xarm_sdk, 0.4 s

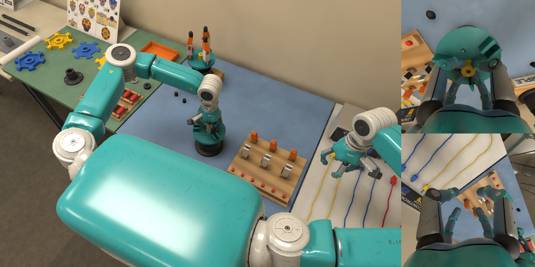R 370 -385 224, 0 1 -100, 0 100 1, 46, tips 0 -30 123, 29 0 123, 0 29 123, -29 0 123. L 416 57 127, 1 1 -100, -34 94 1, 17, tips 0 15 121, 15 0 121, 0 -15 121, -15 0 121. Base. Camera -127 -173 932, 51 25 -82, 42 -91 -2
right.set_servo_cartesian([370.3, -385.4, 224.4, 179.7, 0.0, 179.9])
right.set_gripper_position(310)
right.move_thumb(0.0, -30.0, 122.8)
right.move_index(29.4, 0.0, 123.2)
right.move_middle(0.0, 29.4, 123.2)
right.move_ring(-29.4, 0.0, 123.2)
left.set_servo_cartesian([415.9, 57.5, 127.3, 179.7, 0.8, -160.1])
left.set_gripper_position(115)
left.move_thumb(0.0, 15.5, 121.0)
left.move_index(15.1, 0.0, 121.2)
left.move_middle(0.0, -14.9, 120.9)
left.move_ring(-15.3, 0.0, 121.2)
base.move(0.0, 0.0, 0.0)

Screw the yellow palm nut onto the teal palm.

right.set_servo_cartesian([370.2, -385.5, 224.5, 179.7, 0.0, 179.9])
right.set_gripper_position(313)
right.move_thumb(0.0, -30.1, 122.7)
right.move_index(29.7, 0.0, 123.3)
right.move_middle(0.0, 29.8, 123.3)
right.move_ring(-29.7, 0.0, 123.3)
left.set_servo_cartesian([415.3, 57.8, 128.0, 179.2, 0.7, -162.6])
left.set_gripper_position(15)
left.move_thumb(0.0, 6.5, 116.5)
left.move_index(0.6, 0.5, 113.7)
left.move_middle(0.0, -1.9, 113.9)
left.move_ring(-1.8, 0.5, 113.7)
